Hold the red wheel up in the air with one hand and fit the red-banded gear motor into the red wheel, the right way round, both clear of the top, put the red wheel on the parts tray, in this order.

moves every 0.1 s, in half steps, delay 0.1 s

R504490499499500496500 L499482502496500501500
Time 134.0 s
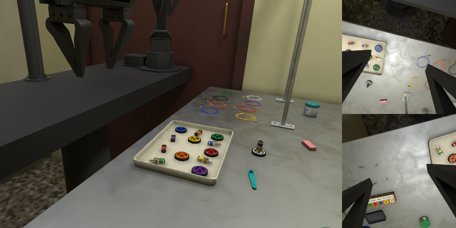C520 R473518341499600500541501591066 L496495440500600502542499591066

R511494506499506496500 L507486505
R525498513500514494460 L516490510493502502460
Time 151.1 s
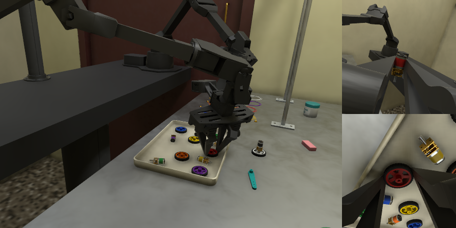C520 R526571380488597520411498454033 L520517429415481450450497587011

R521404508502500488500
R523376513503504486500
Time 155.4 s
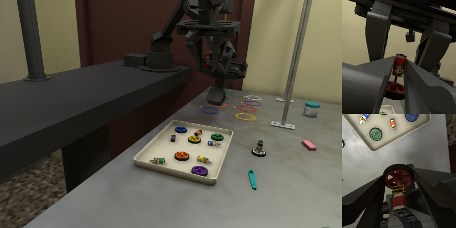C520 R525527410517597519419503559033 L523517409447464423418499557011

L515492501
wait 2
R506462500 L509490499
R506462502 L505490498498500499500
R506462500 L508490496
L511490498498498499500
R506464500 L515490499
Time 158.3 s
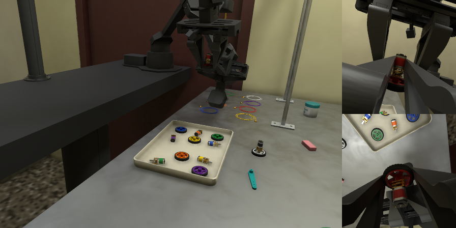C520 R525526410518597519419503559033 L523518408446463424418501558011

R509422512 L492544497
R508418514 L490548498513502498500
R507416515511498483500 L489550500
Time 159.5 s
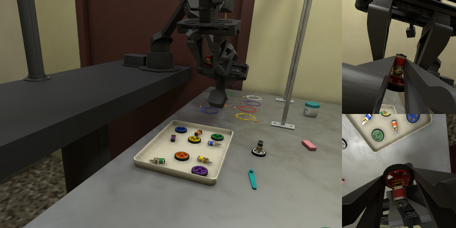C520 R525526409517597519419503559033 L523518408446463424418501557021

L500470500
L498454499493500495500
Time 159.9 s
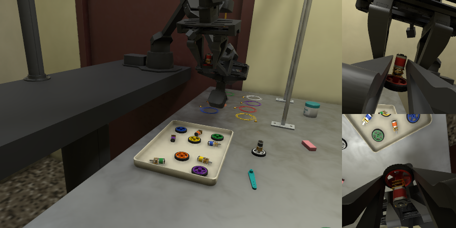C520 R525526409517597519419503559033 L523519408446464424418501557017

L497436501503496486500
L499448502510494484500
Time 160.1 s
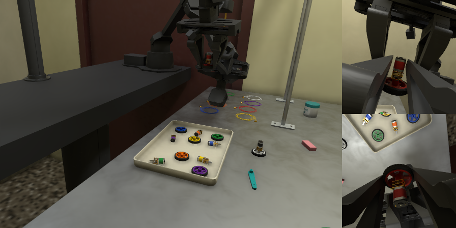C520 R525526409517597519419503559033 L522516408446466423418502557017

L501458503514494484500
L503460503514494486500
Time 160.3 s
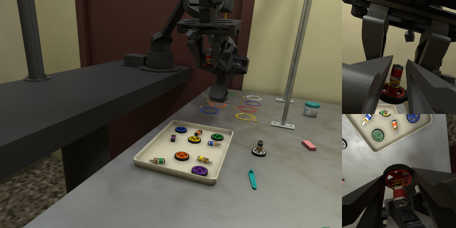C520 R525526409517597519419503559033 L522515407446471421417502556017

L503460503509494486500
L501460503504496489500
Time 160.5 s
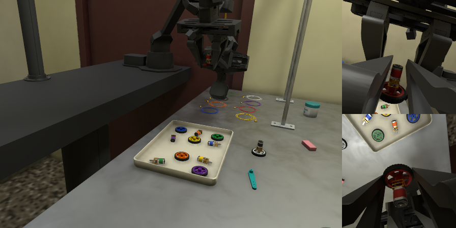C520 R525526409517597519419503559033 L522515408446477419417501555017

hold
hold
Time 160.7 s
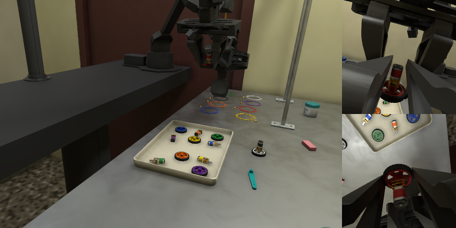C520 R525526409517597519419503559033 L522516408446481418416501554017

L502474501497500497500
L503486499497504497500
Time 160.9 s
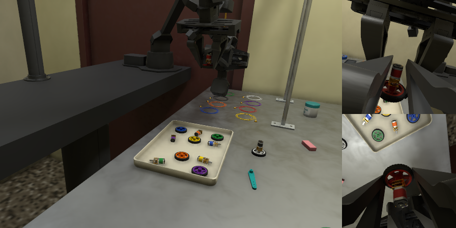C520 R525526409517597519419503559033 L522516408446482418416501554017

L504494499499506497500
L505500498499508497500
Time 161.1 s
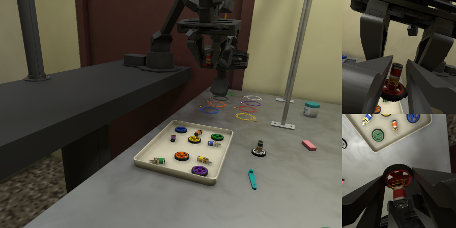C520 R525526409517597519419503559033 L522516408445482418417501556017

L505500498
L505492498497506497483
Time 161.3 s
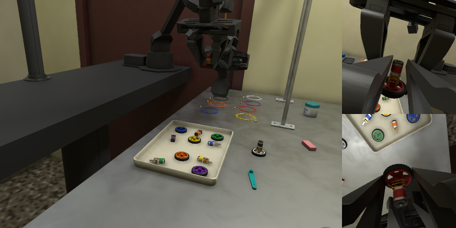C520 R525526409517597519419503559033 L522518408444483419418500557017

hold
L503484499
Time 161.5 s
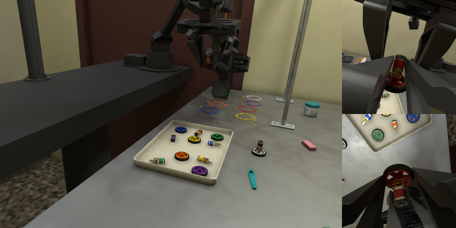C520 R525526409517597518419503559033 L522518408442484420419500558011

hold
hold
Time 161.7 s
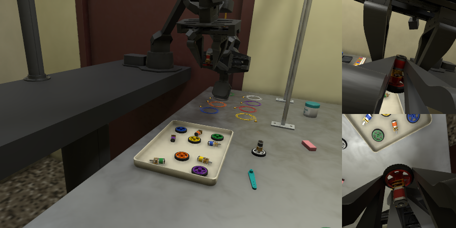C520 R525526409517597518419503559033 L522518408442484420419501559010

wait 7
R502462505505500493500 L501496498498500499500
R503452510506500489500 L498508499501500498500
R502446511508498490500 L498516499
R503440514509498488500 L498524499503500497500
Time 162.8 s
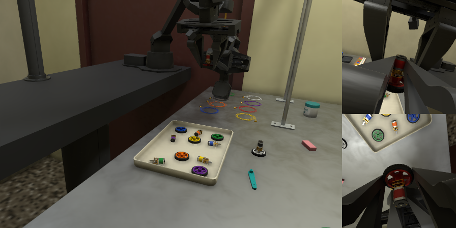C520 R525526409517597519419503559033 L522519408442484420419501558010

R503436514 L497530501505500498500
R503434516509498486500 L497534501508502496500
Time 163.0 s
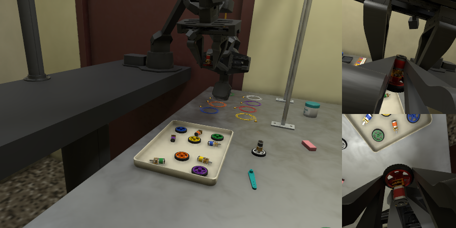C520 R525526409517597518419503559033 L522519407442483420419501558010

L496538501510502497500
R505432517 L495542502
hold
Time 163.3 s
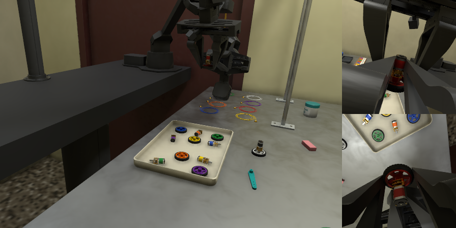C520 R525526409517597519419503559033 L522519407442484420419501558010

hold
R504446512508498490500 L497512501503500497500
R504458508505500491500 L500484500499500496500
R502470505505500493500 L503462499493500495500
R501478503502500494500 L504444499491498495500
R501480503501500496500 L503440499489498496500
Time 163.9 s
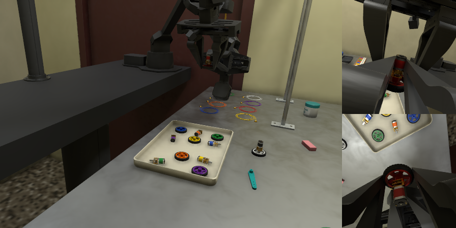C520 R525527409517597519419503559033 L523519407442484420419501558010

L503438499
hold
hold
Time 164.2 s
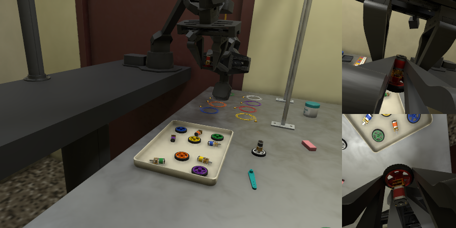C520 R525527409517597518419503559033 L523519407442484420419501558010

L504440499489498496500
R502480501 L504444499
hold
L504446499489498496510
L503450503491500495508
L504456508
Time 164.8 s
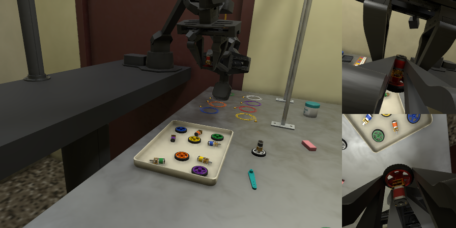C520 R525527409517597518419503559033 L523519407443484420419501558020

L511460523494500493500
R504482501 L525462543
